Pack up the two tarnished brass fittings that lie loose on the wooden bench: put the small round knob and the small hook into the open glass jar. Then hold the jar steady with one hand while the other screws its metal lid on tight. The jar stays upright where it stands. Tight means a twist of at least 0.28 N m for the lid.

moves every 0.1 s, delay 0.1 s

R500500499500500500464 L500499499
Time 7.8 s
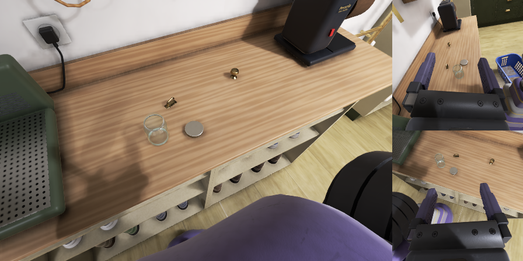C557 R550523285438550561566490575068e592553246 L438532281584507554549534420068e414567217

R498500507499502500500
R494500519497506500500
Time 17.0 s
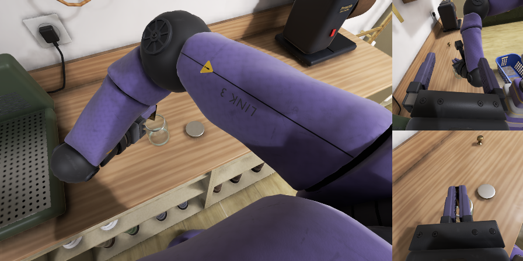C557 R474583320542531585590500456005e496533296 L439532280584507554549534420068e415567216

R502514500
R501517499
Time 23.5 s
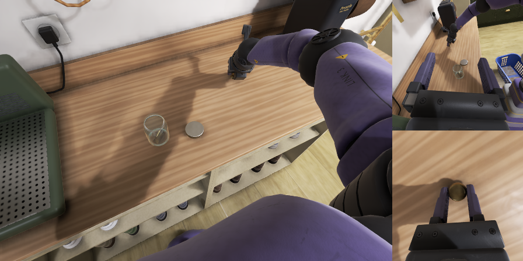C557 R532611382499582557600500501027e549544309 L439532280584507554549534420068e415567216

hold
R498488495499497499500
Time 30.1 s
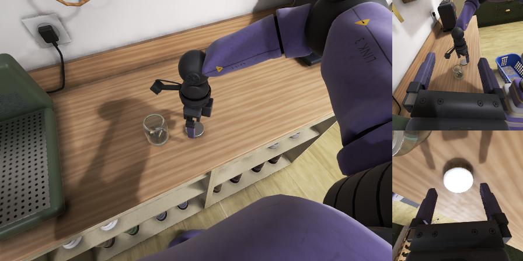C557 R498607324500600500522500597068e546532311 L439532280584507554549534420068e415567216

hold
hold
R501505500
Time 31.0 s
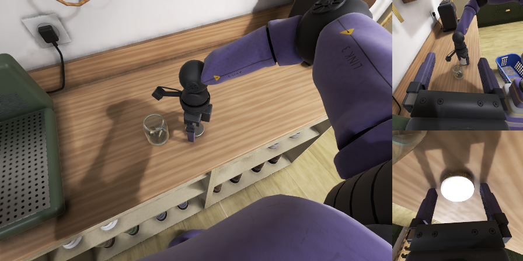C557 R498614325500600500522500597068e544536311 L439532280584507554549534420068e415567216

hold
hold
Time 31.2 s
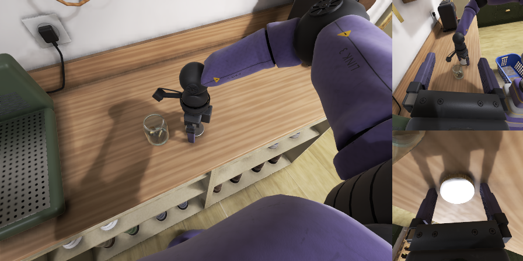C557 R498614325500600500522500597068e544536311 L439532280584507554549534420068e415567216

R501499499500500500460
R501499499500500500460
R501500499500500500460
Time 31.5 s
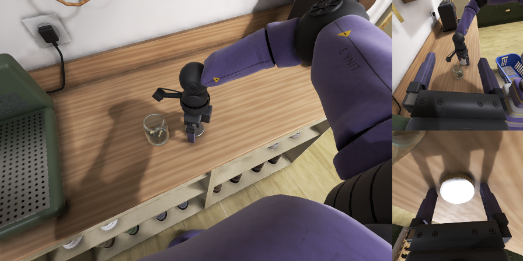C557 R498614325500600500522500597055e544536311 L439532280584507554549534420068e415567216

R501500499500500500460
R501500499500500500490
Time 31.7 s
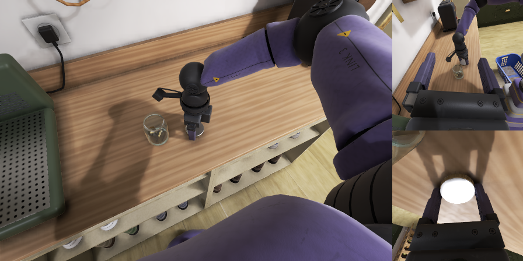C557 R498614325500600500522500597052e544536311 L439532280584507554549534420068e415567216

R501500499500500500490
R501500499500500500490
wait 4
R501494499500493500500 L506510506499497500500
R501488499500486500500 L512521514497494499500
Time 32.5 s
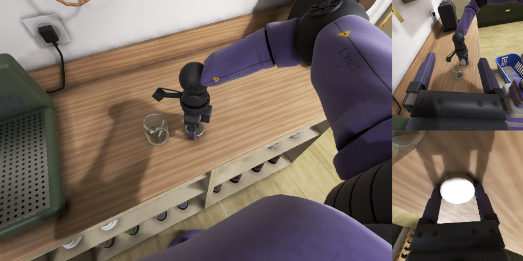C557 R498614325500600500522500597052e544536311 L439532280584507554549534420068e415567216

R500486499500483500500 L517529520495492498500
R500486498500482500500 L519535524494491498500
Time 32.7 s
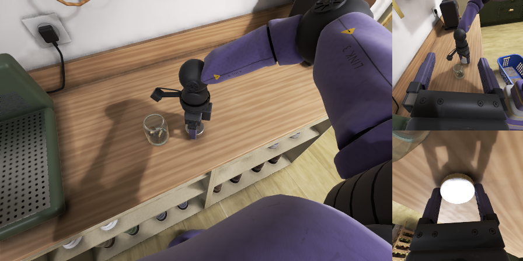C557 R498612325500600500512500599052e545534311 L441536283581508558553532421068e417569216

R499485498500482500500 L519538525494490498500
R498485498500482500500 L519538526494490499500
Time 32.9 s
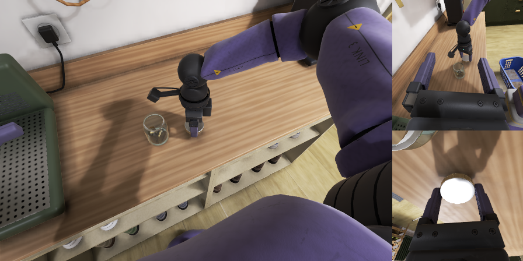C557 R498609325500600500498500600052e545533311 L445544289578509563559527424068e420573215

R498484498500482500500 L520538526494490499500
R498484499500483500500 L520539525495490499500
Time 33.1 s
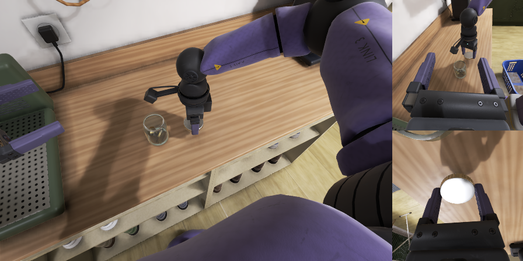C557 R497605325500600500484500599052e546531311 L449553295573511568564523427068e423576215

R497484498500483500500 L519540523495491499500
R496485498500482500500 L519541521494491498500
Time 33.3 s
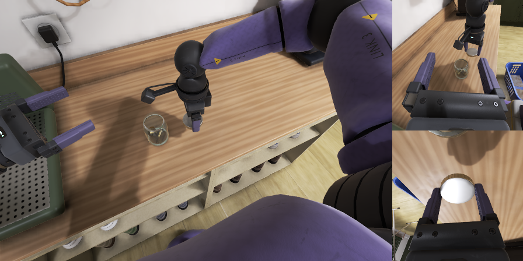C557 R497601324500600500468500595052e546529311 L454564302567513573571519432068e429581217

R496486498500482500500 L519542519494490498500
R496487497500483500500 L518543515494489498500
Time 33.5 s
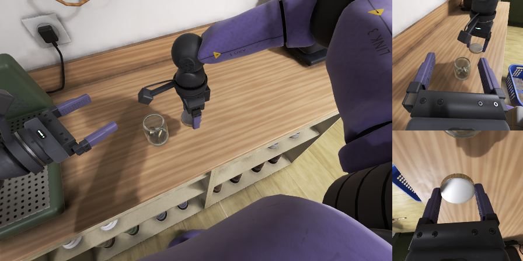C557 R496598324500600500455500589052e546528310 L458573307562515577576514436068e434584217

R495488497500483500500 L517544508492487498500e530513496
R493488497500482500500 L516545501491486498500
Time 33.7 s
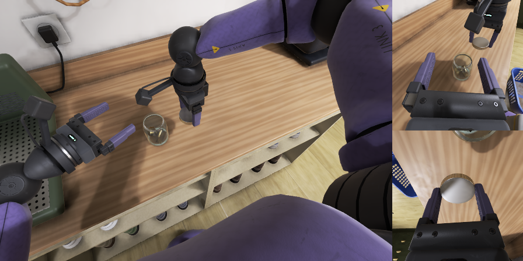C557 R495596324500600500446500584052e546527310 L461580310557517580580511441068e437586217

R493490497500482500500 L515545496493488498500
R492491497500483500500 L513543494494490498500
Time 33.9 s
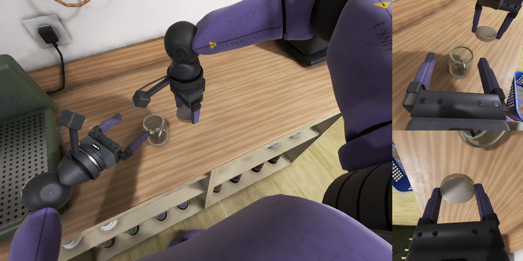C557 R493594324500600500435500576052e545526310 L465590311549521585586506449068e444589215

R491492497500483500500 L511533499494491499500
R490493496500482500500 L508522506495493499500
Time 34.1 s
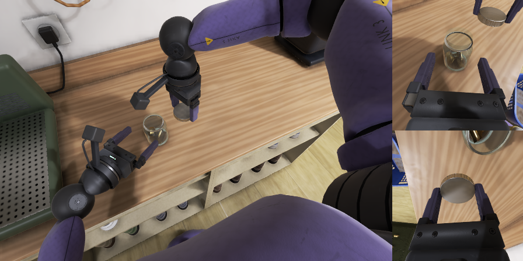C557 R491591323500600500423500564052e542526311 L468602310541525588590502457068e452591212

R489495496500482500500 L504511505
R488496496500483500500 L501502501
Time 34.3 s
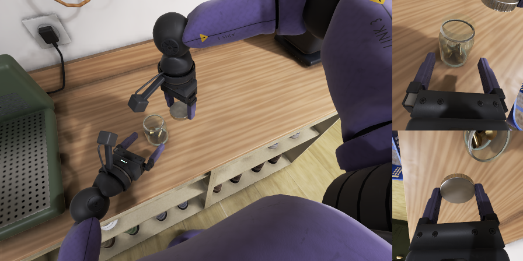C557 R489590323500600500415500552052e540525311 L470606312537528589592500461068e455592213

R487496495500483500500
R486497495500482500500
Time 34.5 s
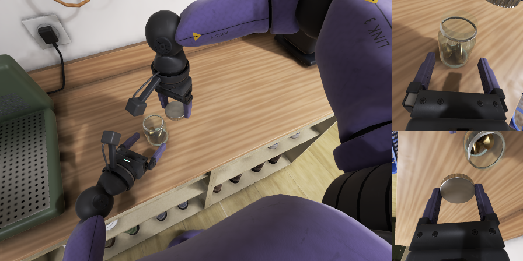C557 R487590322500600500410500543052e539525311 L470606312537528589592500461068e455592213

R484498494500482500500e482499500
R482499494501483500500
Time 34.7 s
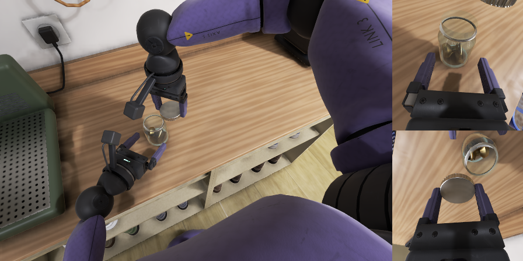C557 R484589321500600499405500530052e536526311 L470606312537528589592500461068e455592213

R482499495501483501500
R485500495500482501500
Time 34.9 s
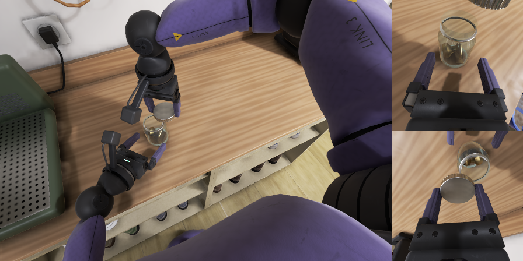C557 R479589320500600500401500514052e531525311 L470606312537528589592500461068e455592213

R489502496500482500500
R492503497500483500500
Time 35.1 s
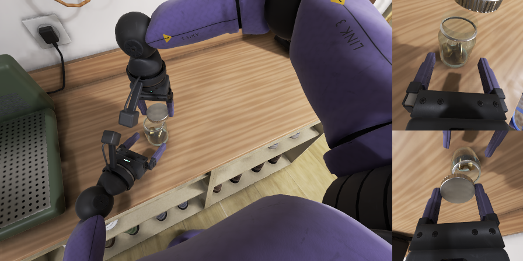C557 R476589319500600500400500500052e528526311 L470606312537528588592500461068e455592213

R495504497500483500500
R498504498500485500500
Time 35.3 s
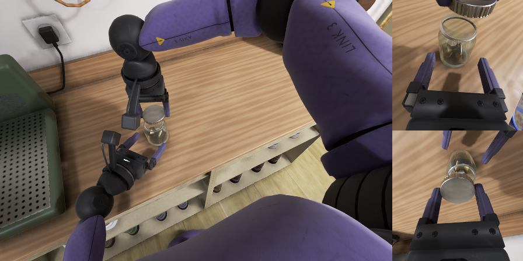C557 R474590319500600500401500490052e528527311 L470606312537528588592500461068e455592213

R499502498500491500500
hold
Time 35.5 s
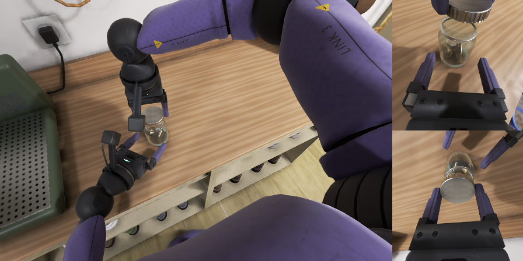C557 R473591319500600500402500478052e527527311 L470606312537528588592500461068e455592213

hold
hold
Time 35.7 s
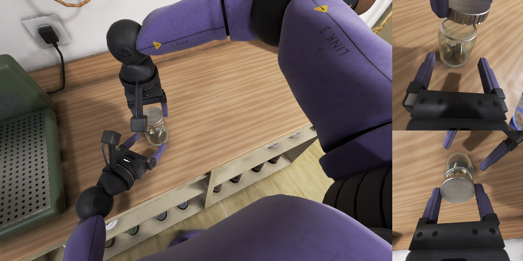C557 R473591319500600500403500475052e526528311 L470606312537528588592500461068e455592213

hold
hold
L500499498
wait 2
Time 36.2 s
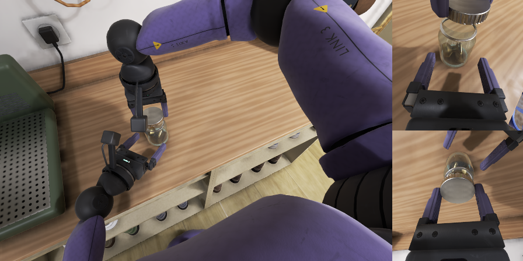C557 R473591319500600500403500475052e527528311 L470606311537528588592500461068e455592213

hold
R500503500 L500501504
R499506501 L501502509
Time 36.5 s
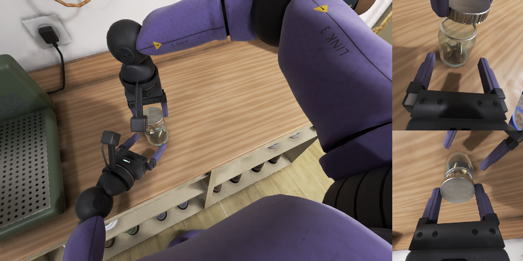C557 R473591319500600500403500475052e527528311 L470606311537528588592500461068e455592213

R499506501 L503503510
R499506500 L504502509
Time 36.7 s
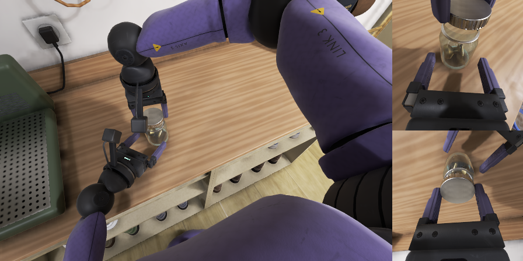C557 R473593319500600499403500475052e526529311 L470607314537528589592500461068e455592215

R500506498 L505502509
R501505498 L505502509
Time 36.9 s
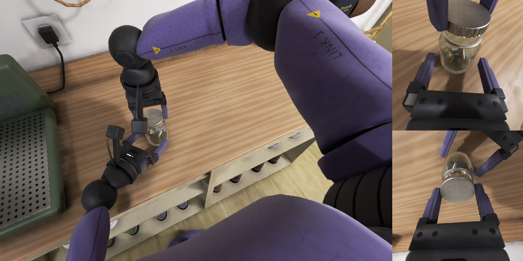C557 R473594319500600499403500476052e525529310 L471608316538528588592500461068e456592217

L505503509
L504502509
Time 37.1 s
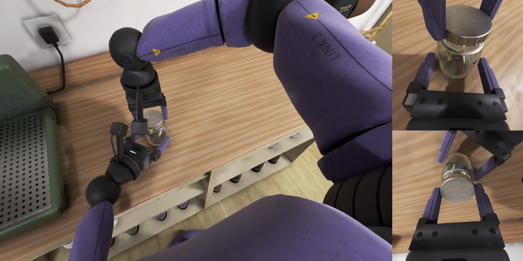C557 R472595319500600499403500476052e525530311 L472609319537527589592500461068e456592222

L502501505
R501503499
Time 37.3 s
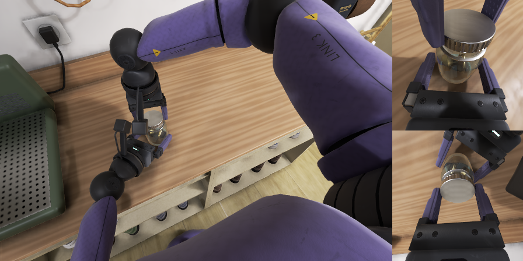C557 R472595319500600499403500476052e525530311 L473609321538528588592500461068e457591223

hold
L501499498500500500460
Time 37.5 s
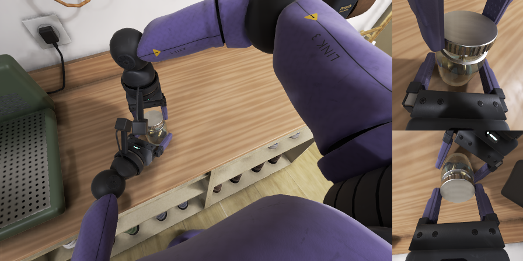C557 R472595319500600499403500476052e525530311 L473609321538528588592500461068e457591223

L501499499500500500460
L500499499500500500460
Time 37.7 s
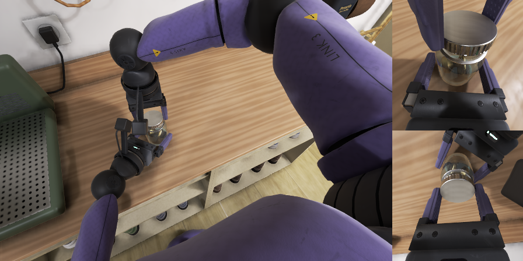C557 R472595320500600499403500476052e525530311 L473609321538528588592500461068e457591223

L500499499500500500460
L500499499500500500490
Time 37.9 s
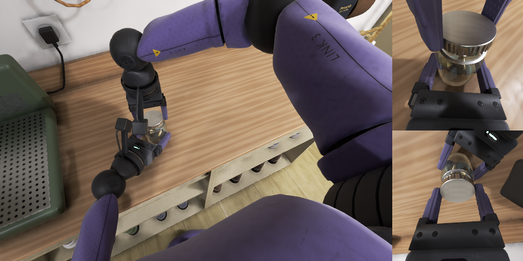C557 R472595319500600499403500476052e525530311 L473609321538528588592500461059e457591223

L500499499500500500490
L500499499500500500490
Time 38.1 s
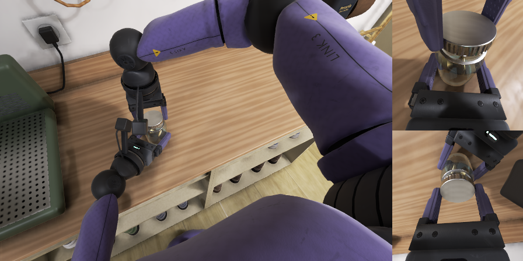C557 R472595320500600499403500476052e525530311 L473609321538528588592500461058e457591223

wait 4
R501500499
R501498499
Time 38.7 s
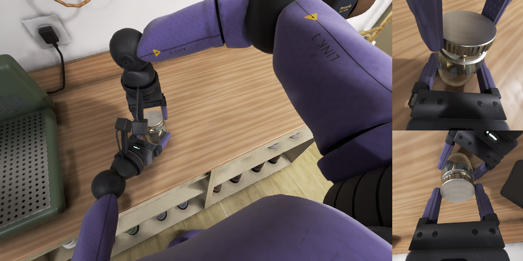C557 R472595320500600499403500476052e525530311 L473609321538528588592500461058e457591223

hold
R500498498
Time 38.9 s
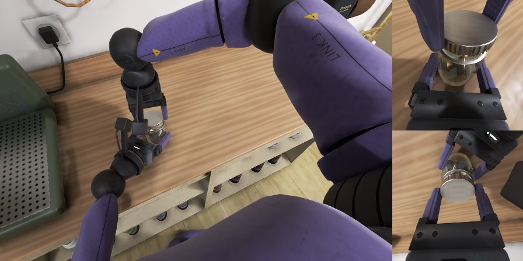C557 R473595319500600499403500475052e525530311 L473609321538528588592499461058e457591223

R500501498
R500503498
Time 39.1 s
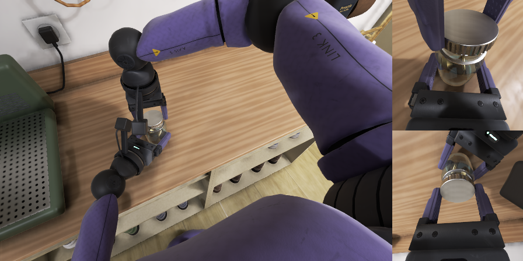C557 R472595319500600500403500475052e525530310 L473609321538528588592500461058e457591223

R501503498
R501502498
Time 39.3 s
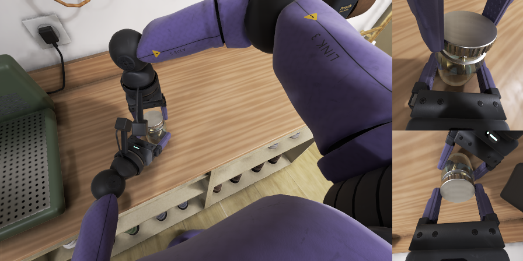C557 R472595319500600500403500475052e525530311 L473609321538528588592499461059e457591223

hold
R501502499500500500500
hold
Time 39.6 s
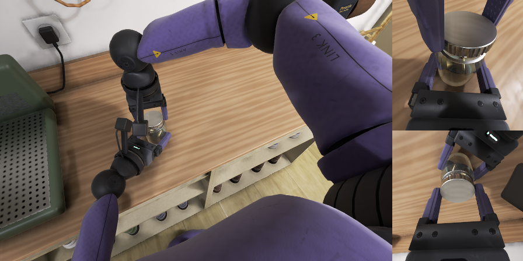C557 R472595319500600500403500475052e525530311 L473609321538528588592499461058e457591223

hold
R501500498
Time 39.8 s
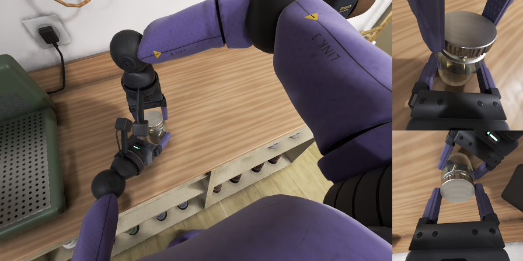C557 R472595320500600500403500475052e525530311 L473609321538528588592499461058e457591223

R501499498
R501500498
R501501497
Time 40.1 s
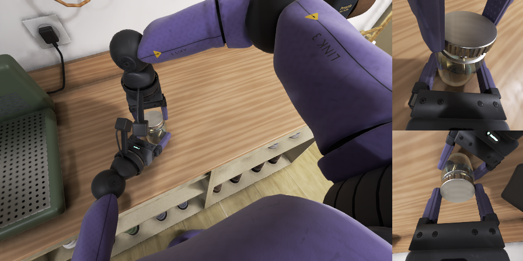C557 R473595319500600500403500475052e526530311 L473609321538528588592499461058e457591223

R501503497
R501504498
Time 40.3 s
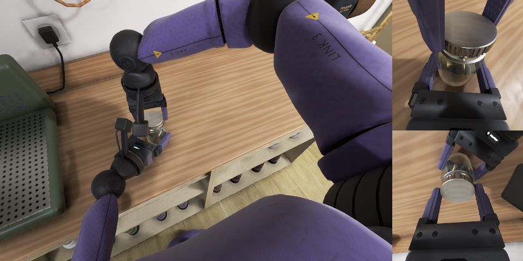C557 R473595319500600501403500475052e526530311 L473609321538528588592499461058e457591223

R501505498
hold
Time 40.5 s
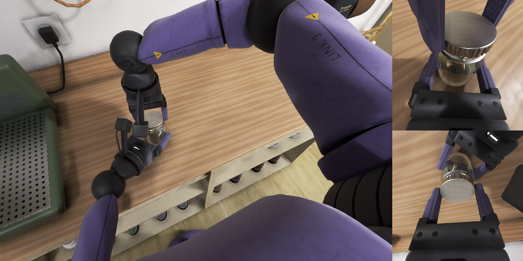C557 R472595319499600501403500475052e526530311 L473609321538528588592499461058e457591223

hold
R500505498
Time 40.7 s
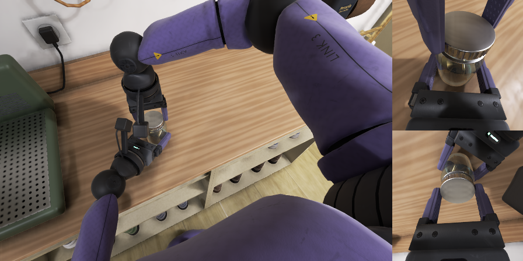C557 R472596319500600501403500475052e525530311 L473609321538528588592499461058e457591223

R500506498
hold
hold
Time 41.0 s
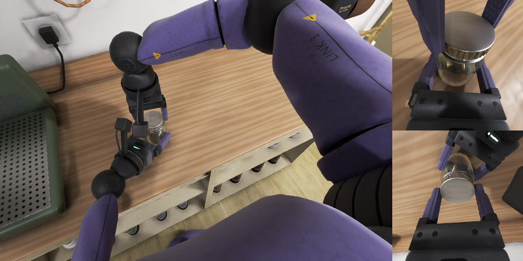C557 R472596320500600501403500475052e525530311 L473609321538528588592499461058e456591223

R501504498
R501502498499503500500
R500502498499520500500
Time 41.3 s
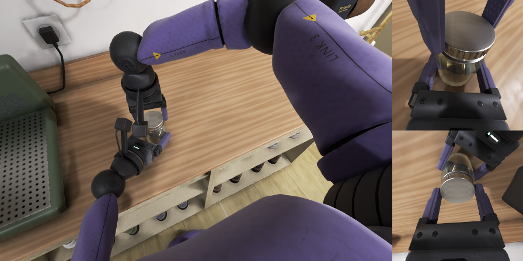C557 R472596320500600501403500475052e525530311 L473609321538528588592499461058e457591223

R500502498499539500500e497498499
R501502498499549500500 L500499499501499501500
